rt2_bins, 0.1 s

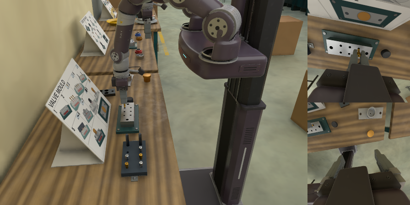R 276 -308 317, 0 0 -100, 0 -100 0, 94. L 408 -27 88, 0 0 -100, -1 -100 0, 12. Base. Camera 337 967 658, -6 -86 -51, -100 8 -2

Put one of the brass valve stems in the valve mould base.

0 128 128 128 128 128 128 0 128 128 126 128 128 128 255 128 128 128
